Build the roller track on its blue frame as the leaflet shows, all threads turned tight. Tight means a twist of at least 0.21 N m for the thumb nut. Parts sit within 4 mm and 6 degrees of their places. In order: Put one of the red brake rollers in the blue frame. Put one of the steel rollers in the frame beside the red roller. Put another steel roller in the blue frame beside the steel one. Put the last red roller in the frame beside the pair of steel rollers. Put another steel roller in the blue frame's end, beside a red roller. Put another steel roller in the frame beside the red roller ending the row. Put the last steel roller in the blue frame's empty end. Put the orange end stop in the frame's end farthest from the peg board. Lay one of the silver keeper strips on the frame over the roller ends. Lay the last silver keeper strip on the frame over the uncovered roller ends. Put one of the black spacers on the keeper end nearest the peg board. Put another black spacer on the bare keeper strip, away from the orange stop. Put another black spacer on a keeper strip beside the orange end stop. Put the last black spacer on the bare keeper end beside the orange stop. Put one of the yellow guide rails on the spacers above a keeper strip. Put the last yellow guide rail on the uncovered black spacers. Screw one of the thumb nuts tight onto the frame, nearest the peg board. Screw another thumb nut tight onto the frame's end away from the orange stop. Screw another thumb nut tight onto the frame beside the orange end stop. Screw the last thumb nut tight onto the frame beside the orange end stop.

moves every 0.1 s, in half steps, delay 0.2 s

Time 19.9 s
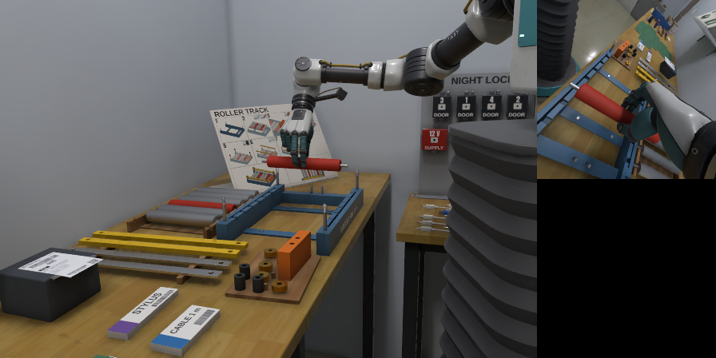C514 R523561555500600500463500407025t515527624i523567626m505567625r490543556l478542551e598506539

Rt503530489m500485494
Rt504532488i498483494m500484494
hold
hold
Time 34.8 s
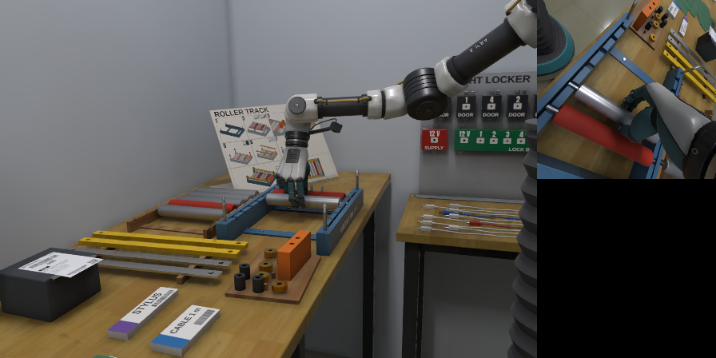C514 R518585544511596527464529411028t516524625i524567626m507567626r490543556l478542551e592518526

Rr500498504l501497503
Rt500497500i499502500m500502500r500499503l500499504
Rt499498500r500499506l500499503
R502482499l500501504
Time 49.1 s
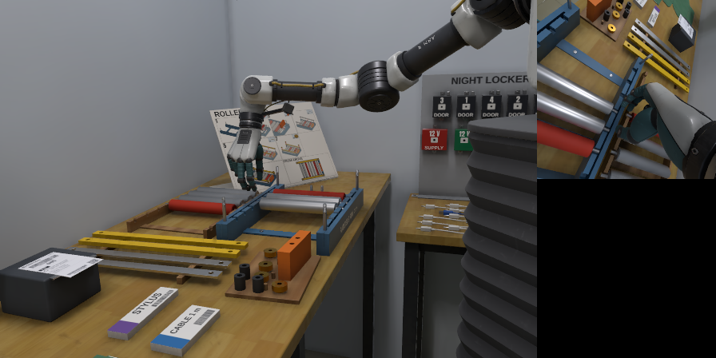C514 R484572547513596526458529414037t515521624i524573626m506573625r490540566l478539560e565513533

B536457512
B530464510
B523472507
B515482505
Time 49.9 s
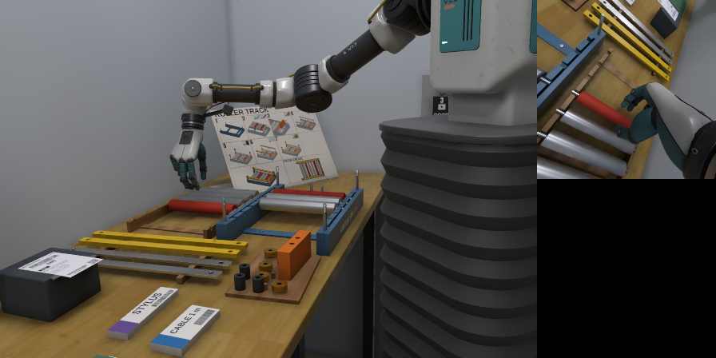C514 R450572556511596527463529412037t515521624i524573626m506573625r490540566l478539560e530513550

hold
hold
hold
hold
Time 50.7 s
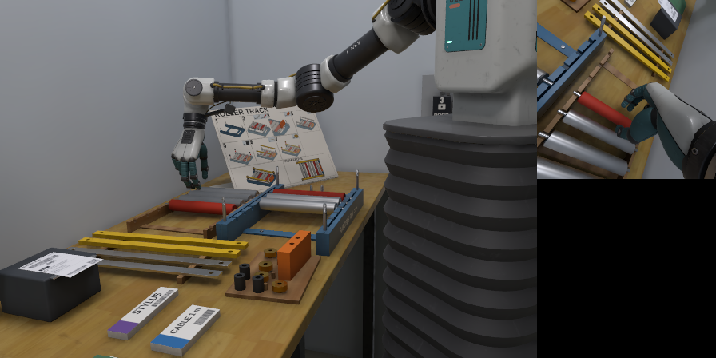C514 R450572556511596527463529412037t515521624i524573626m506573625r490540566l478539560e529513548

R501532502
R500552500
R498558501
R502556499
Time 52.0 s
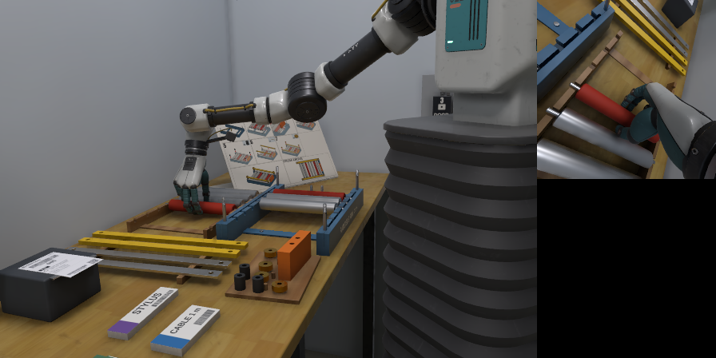C514 R450590557511596527463529412037t515520624i524573626m506573625r490540566l478539560e523518538

Ri500494500m500494500
Rt500502499i499497499m500498498
R504496499t502516495i499491497m500492496r500500498l500500498
Rt503530488i498484495m499484493r500500497l501500497
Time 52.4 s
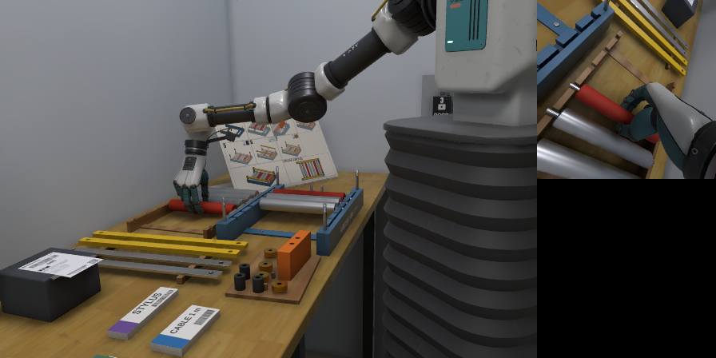C514 R450590557511596527463529412028t515525625i524569626m506569626r490540566l478539560e523518538

Rt504536484i498480493m499481492
Rt504535485r500500497l501501497
R504490499t504536484i497478493m499479491r500500497
R504472499l501500498
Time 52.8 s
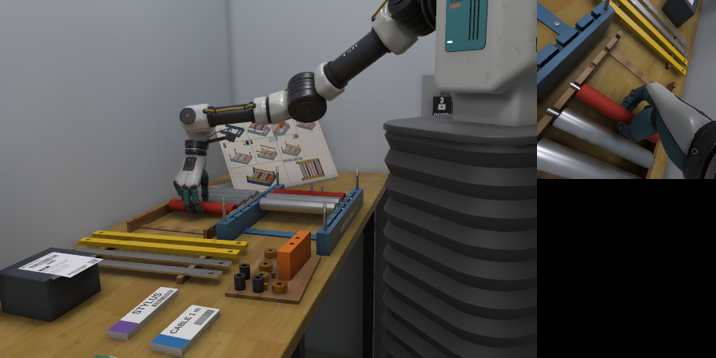C514 R450590557511596527463529412025t515528624i524568625m506568625r490540563l479539557e523518538

R504452499r500500497l500500498
R504426499
R509414498500498500500t504535485i497480493m499481492r500501497l500500498
R526430499500488500500t504533486i497481494m499482493l500501498
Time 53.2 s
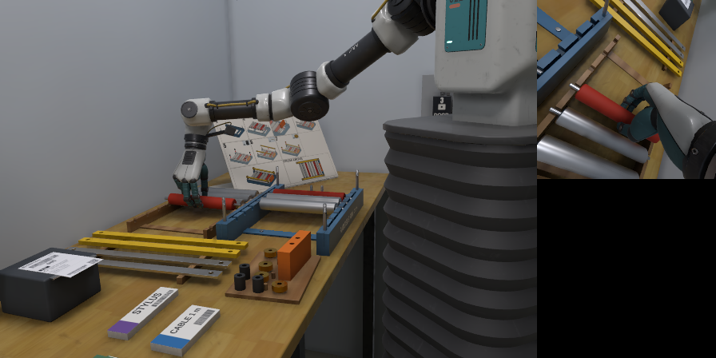C514 R450584557511596527463529412025t515527624i524567626m506567625r490540560l479540554e525518541

R541460499499480498500t504532487m500483493
R534484500499484498500t503532487r500501499
Rt503531488i498482494l500501499
R503494497m499484493r500501499
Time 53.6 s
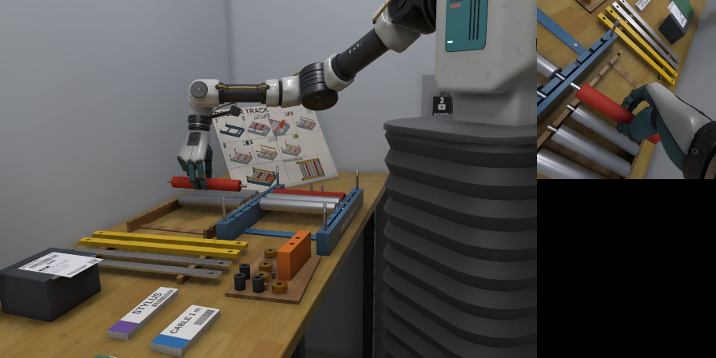C514 R455573557509596528472529409025t515527624i524567626m507568625r490541557l478541552e533512553

hold
Rt503530489m499484494r499501499
Ri498483495r499501499
Rt503529489
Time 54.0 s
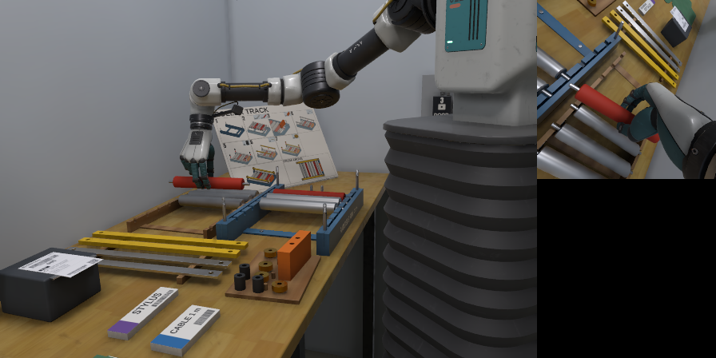C514 R455573557509596528472529409025t515527624i524567626m507568625r490542556l478542551e533511553

Rr500501500 B498505499
B494514497
B489525495
B485535493
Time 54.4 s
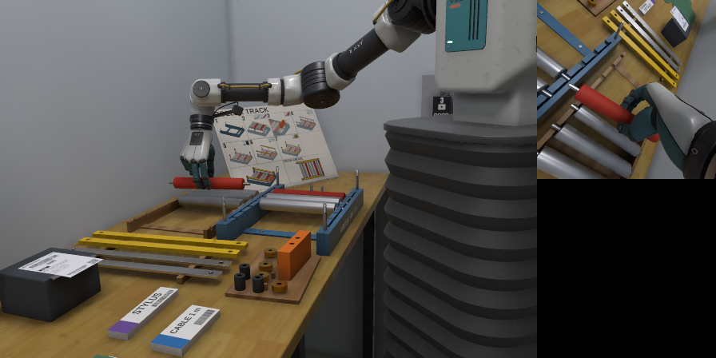C514 R456573557509596528472529409026t515527624i524567626m507568625r490543556l478542551e533511552

B482542491
B479548489
B477553489
B476556488
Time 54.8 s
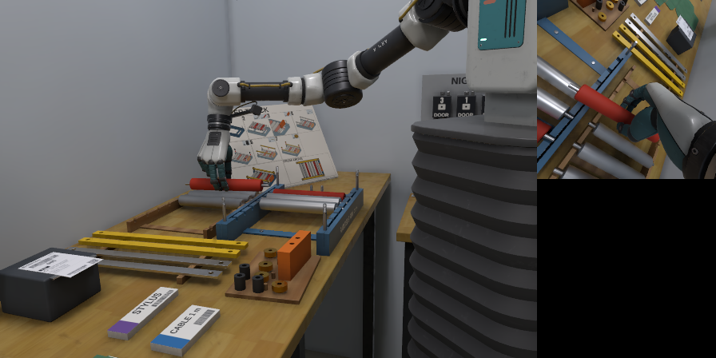C514 R471573548510596528470529409026t515527624i524567626m507568625r490543556l478542551e546511545

R503496497 B476556488
B476555488
B478550489
B481545490
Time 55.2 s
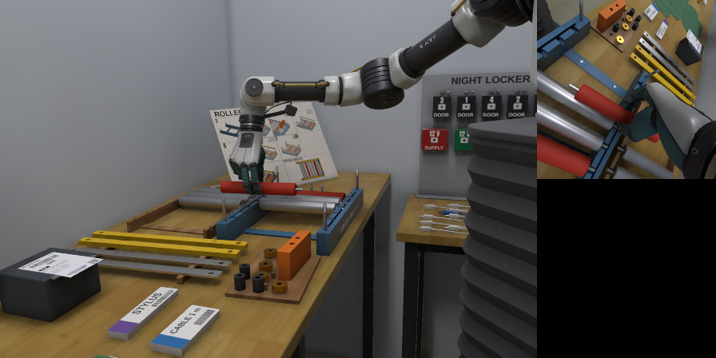C514 R492573535511596527467529410026t515527624i524567626m507568625r490543556l478542551e567511528

B484537492
B488529494
B492519496
B496509498
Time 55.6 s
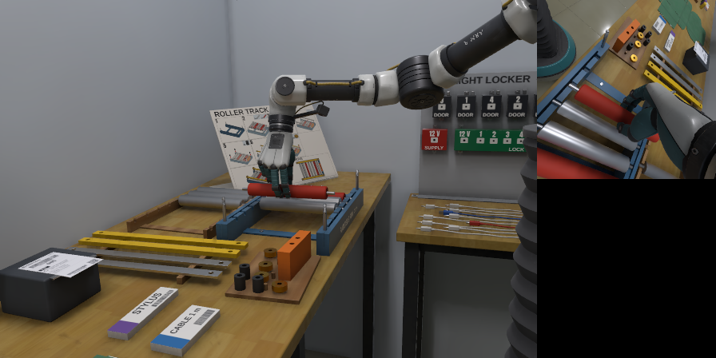C514 R509573524511596527464529411026t515527624i524567626m507568625r490543556l478542551e583512514

hold
hold
hold
hold
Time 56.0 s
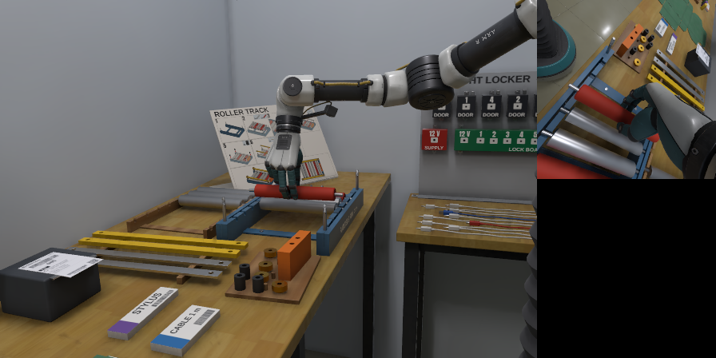C514 R511573522511596527464529411026t515527624i524567626m507568625r490543556l478542551e588512510

hold
hold
hold
hold
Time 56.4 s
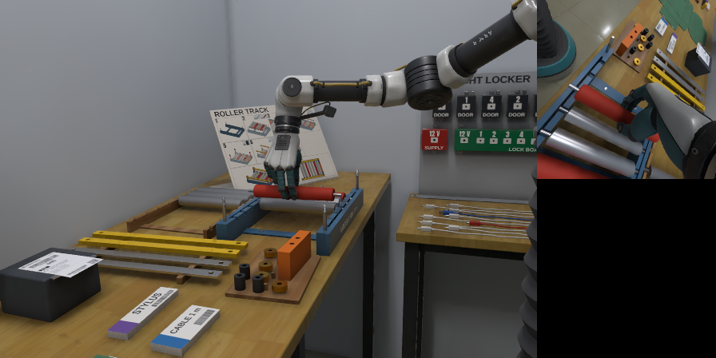C514 R511573522511596527464529411026t515527624i524567626m507568625r490543556l478542551e588512511

R496514498500502500500
R492530496
R495538494500502500500
R499530496
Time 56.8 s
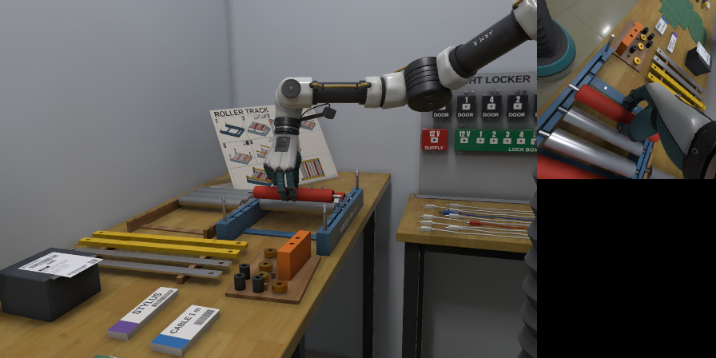C514 R511575522512596527463529412026t515527624i524567626m507568625r490543556l478542551e587512510

R503516497t504529489i497484495m498485494
hold
hold
hold
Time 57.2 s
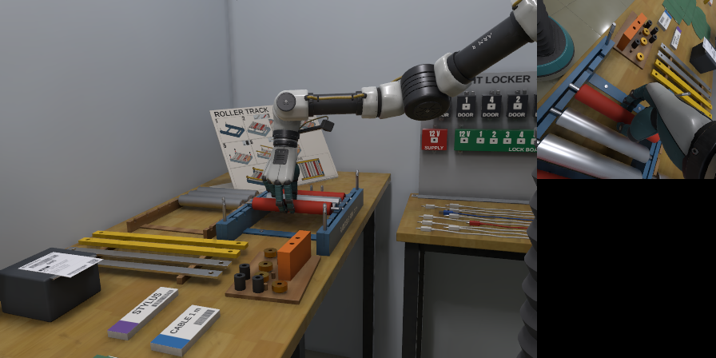C514 R510581522512596527463529412026t516527624i524567626m506567625r490543556l478542551e585516505

R503496497500498500500t504530488i498483494m500485494
R503500497500496500500
R503504497500496500500
R502506499
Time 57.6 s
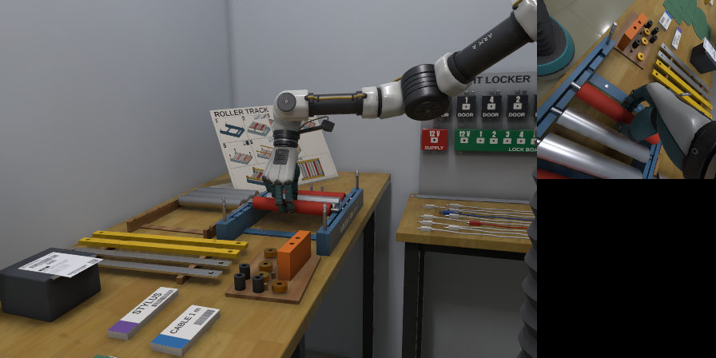C514 R510582522512596527464529412026t516527624i523568626m506567625r490543556l478542551e584516505

R502508499t503532487i498482494m499484493
R503508497
hold
R503500497502500499500
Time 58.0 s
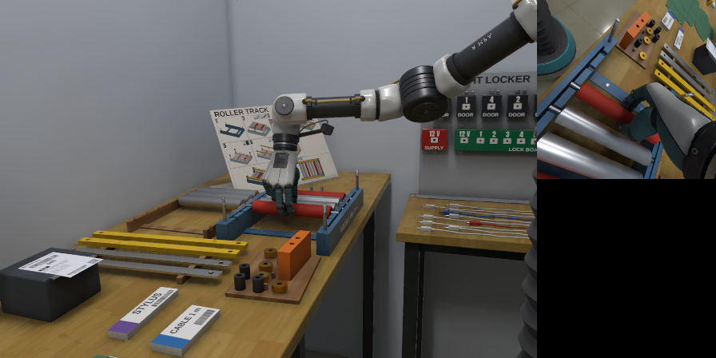C514 R510584522511596527465529411025t516527624i523568625m506567625r490543556l478542551e583517504

hold
hold
hold
Rt501517495i499490497m500492497
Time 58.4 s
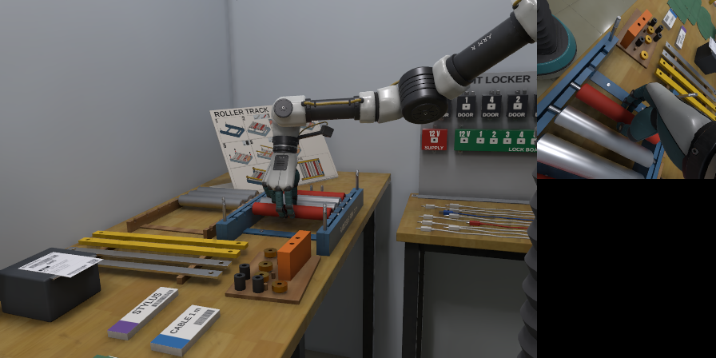C514 R510585522512595527465530411025t515527624i523567625m505567625r490543556l478542551e582518502

Rt500499500i500499500m500499500
Rt500498500i500502500m500502500
R504496499t500497500i500504500m500504500
Rt500495500i500506500m500506500r500499502l500499501
Ri500505500r500500504l501497503
Rt500497500i500501500m501501500r500499504l501498505
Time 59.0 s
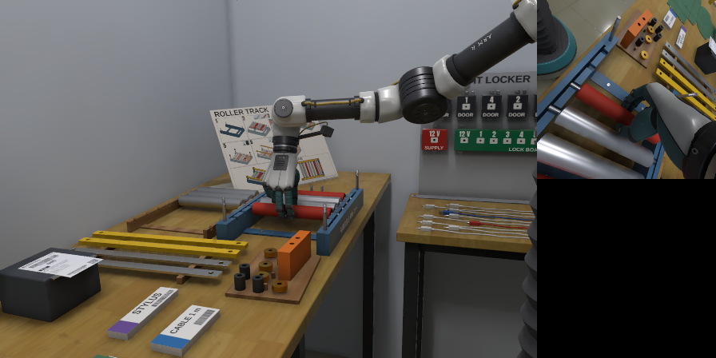C514 R510585522512595527465530411032t515523624i523571625m506571625r490543556l478542551e582518503

Rt500499500r500497504
R503488497r500498504l500500502
R503472497r500499505l500500502
R502450499t500501500
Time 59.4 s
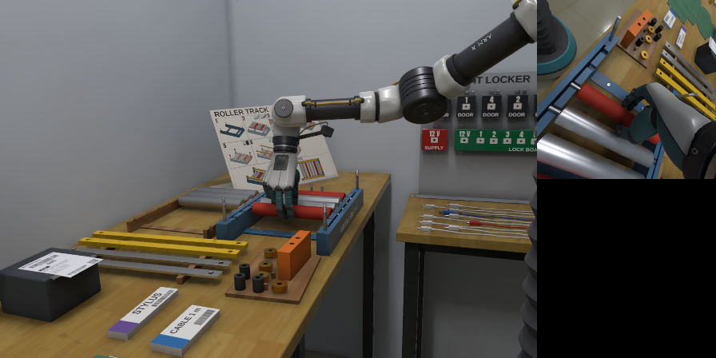C514 R510585522512595527465530411038t515520624i523573626m506573626r490540561l479539556e582518503

R503430500500502500500l500500502
R498432507504508499500
R491460518513518497500l501500502
R490484519515520496500
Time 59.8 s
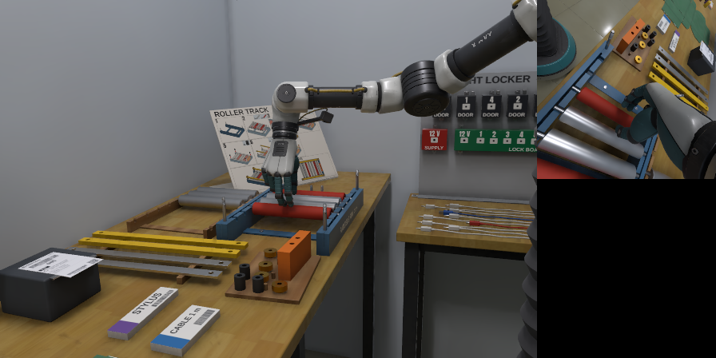C514 R510573523513595528463531412037t515521624i523573625m506573626r490540566l478539558e585513508

R495496510510512497500
R500496503504504499500
hold
R503496497
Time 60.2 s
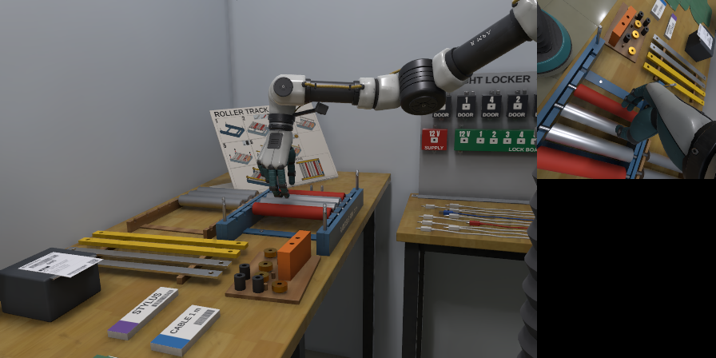C514 R508572526518593533456538418037t515521624i523573625m506573626r490540566l479539559e583514506

hold
B502495501
B504486503
B507476505
B510467507
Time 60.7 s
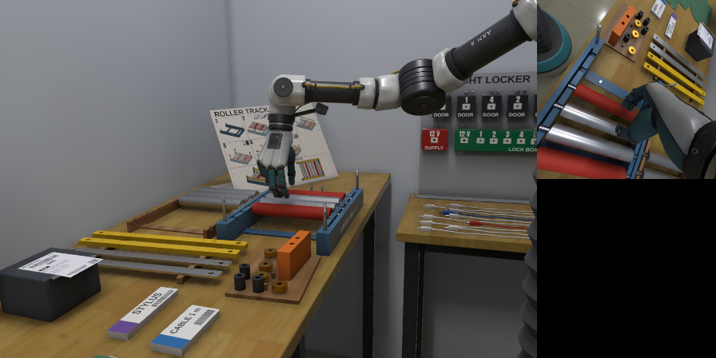C514 R508571526517593534456538418037t515521624i523573626m506573626r490540566l479539559e582514507

B514459508
B516452510
B517448511
B518444512
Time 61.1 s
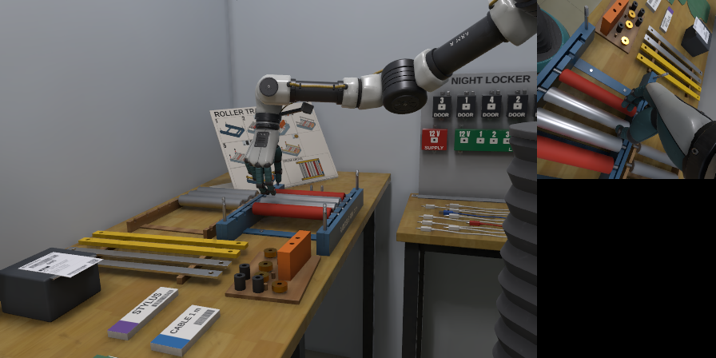C514 R498571535516593534458537418037t515521624i523573625m506573626r490540566l479539559e572514516

B519442512
B519443512
B518445512
B516449511
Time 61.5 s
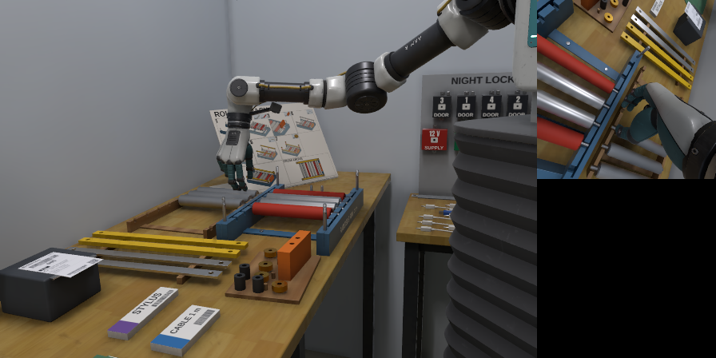C514 R479572549515593534460538416037t515521624i523573625m506573626r490540566l479539559e555514533

B515454510
B512462508
B510470506
B507479504
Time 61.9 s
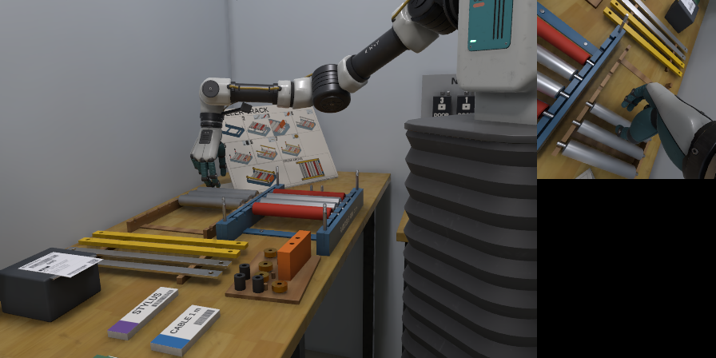C514 R459572564515593535463538415037t515521624i523573625m506573626r490540566l479539559e535514552

B503489502
hold
hold
hold
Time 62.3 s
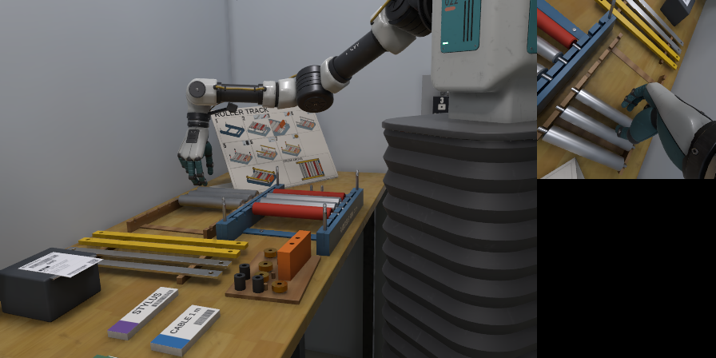C514 R453572568514593535464538414037t515521624i523573625m506573626r490540566l479539559e530514556

hold
hold
hold
hold
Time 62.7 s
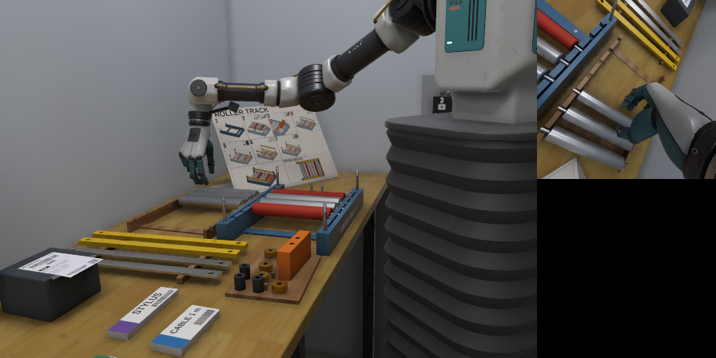C514 R454571568514593535464538414037t515521624i523573625m506573626r490540566l479539559e530514556

hold
hold
R506512498
R508532501
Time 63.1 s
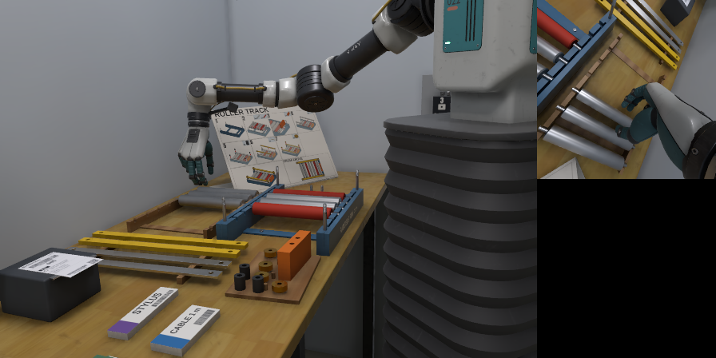C514 R453572568514593535464538414037t515521624i523573625m506573626r490540566l479539559e530514556

R510552502499502498500
R508558504
R507558499
R506548498
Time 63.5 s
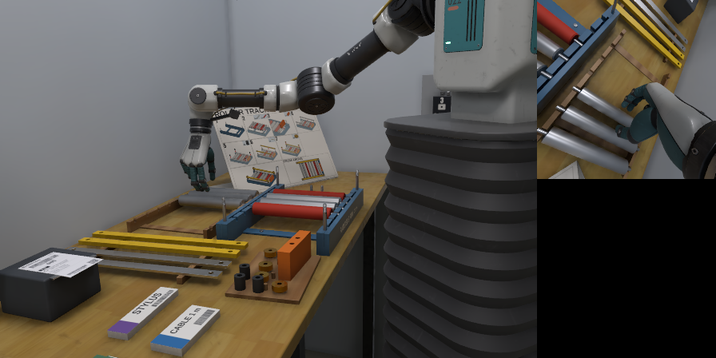C514 R454580569515593534464537415037t515521624i523573626m506573626r490540566l479539559e529517552

R503532497
R503516497
R503506497
hold
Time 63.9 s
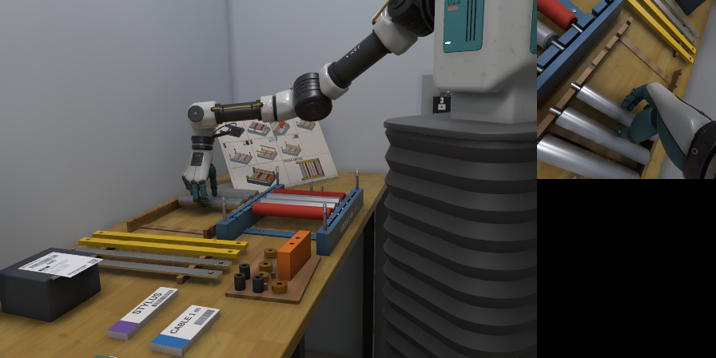C514 R455589569515593534464537415037t515521624i523573626m507573626r490540566l479539559e527519548

hold
R504494499
hold
hold
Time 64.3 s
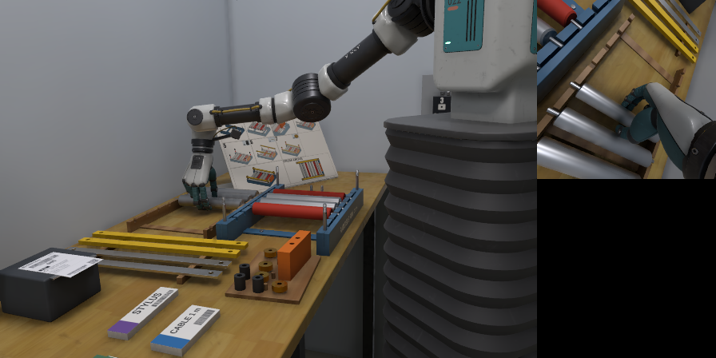C514 R455590569515593534464537415037t515521624i523573626m507573626r490540566l479539559e526519547

hold
Rt500505500i500494500m500494500
Rt500510500i500489500
Ri500494500m500494500
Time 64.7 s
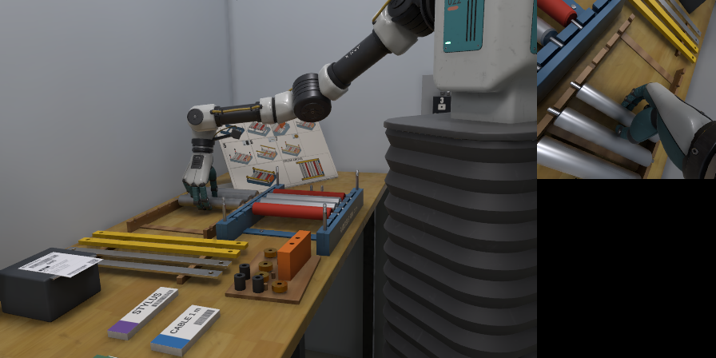C514 R455590569515593534464537415037t515521624i523573626m507573626r490540566l479539559e527519547

Rt500505499i500497499m500496498
Rt502520493i499490496m499490495r500500498l500500498
Rt504534486i498483494m499483492r500500497
Rt504536484i497481493m499482492l501500497
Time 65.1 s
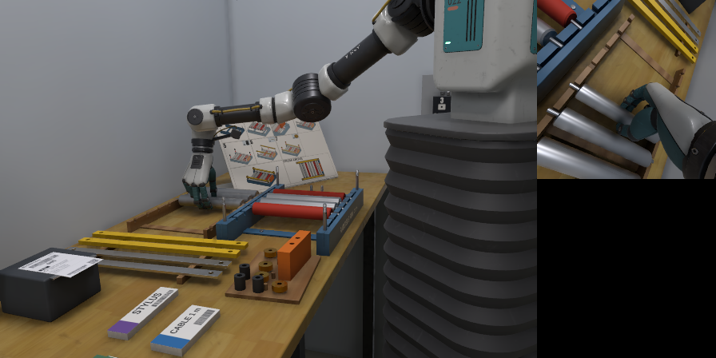C514 R455590569515593534464537415028t515525625i524569626m507569626r490540566l479539559e527519547

Rt504537484i497479493m499480492r500500497
R503490497r500500497l501501498
R503476497l500500498
R504456499r500500497l500500498
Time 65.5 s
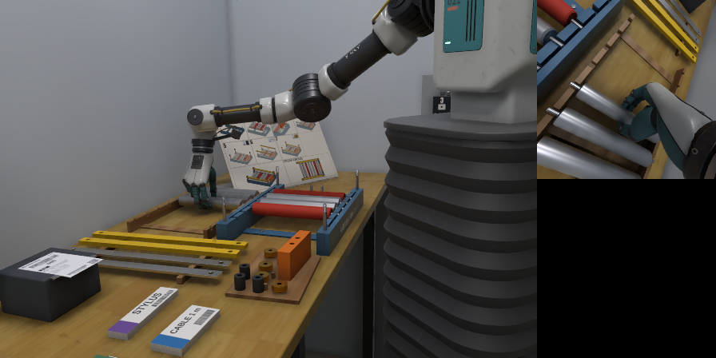C514 R455590569515593534464537415025t515528624i523568625m506568625r490540563l479539556e527519547

R504434499
R506420498498500501500t504536484r500501497l500501498
R509416489488496505500
R516424479478490508500
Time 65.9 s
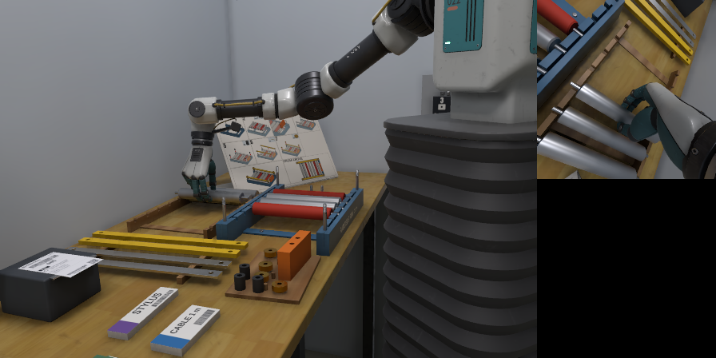C514 R455583569515593534464537415025t515527624i523568625m506568625r490540559l479539554e529517552

R527450464462482514500t504535484m499481492r500501498l500501498
R534478450449478517500
R537492445440476516500
R533494446438476513500t504535485r499502499l500501500
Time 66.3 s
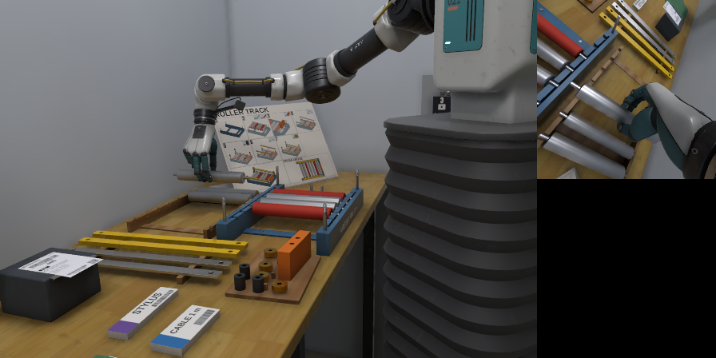C514 R458570563506598517470518406025t515528624i523568625m506568625r490541557l478541552e538504568

R528496453445478513500
R522498461455482509500
R515498477474490504500
R508496488
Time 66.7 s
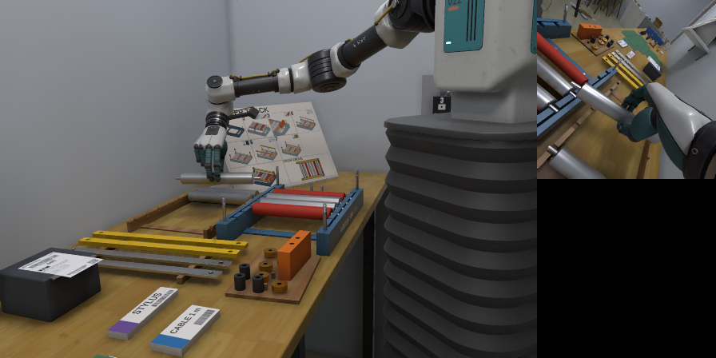C514 R464569551497598479486479403025t515527624i523568625m506568625r490543556l478542551e539504568

hold
Rt503534486i498480494
hold
B498502497
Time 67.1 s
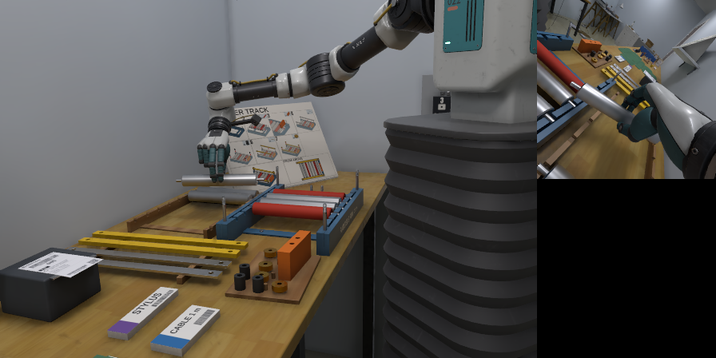C514 R464569549497596471489471405025t515527624i523568625m506568625r490543556l478542551e538506567

Rt503533486i498481494m500482493 B490508487
Rm500483493 B479518473
R512490498500500503500t503532487i498482494 B468527460
B461534451
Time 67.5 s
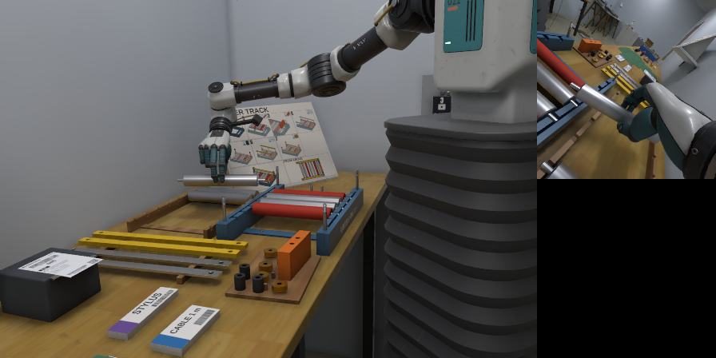C514 R466570551497596471487471405025t515527624i523568626m506568625r490543556l478542551e542506568

B457537446
R506494495 B457537445
Rt503531488 B462533451
B471525462
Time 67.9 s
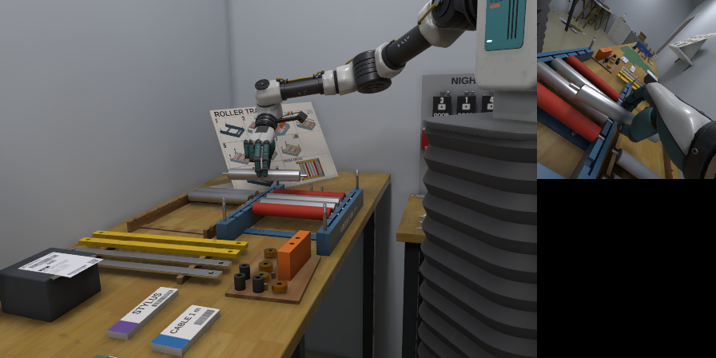C514 R499569561492596472475471408026t515527624i523568626m506568625r490543556l478542551e575505569

B482516476
R488502502 B494506490
hold
hold
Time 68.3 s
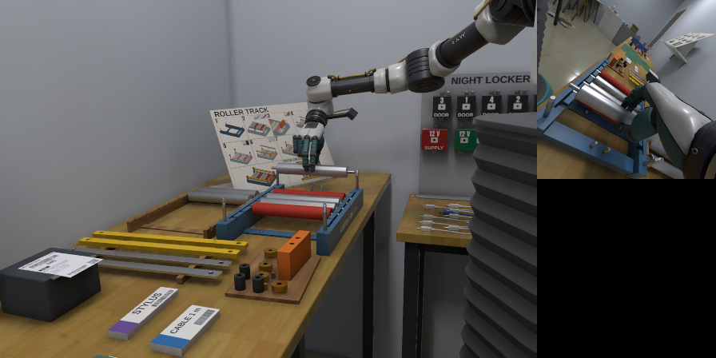C514 R528569566488596473465471411026t515527624i523568626m506568625r490543556l478542551e603506564

Rm499484494
hold
hold
hold
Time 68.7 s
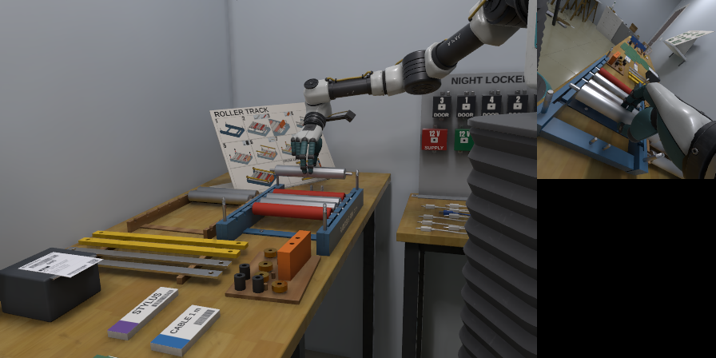C514 R526570567489596473464471411026t515527624i523568626m506568625r490543556l478542551e603506564

hold
hold
R502510496
R503524495500502500500
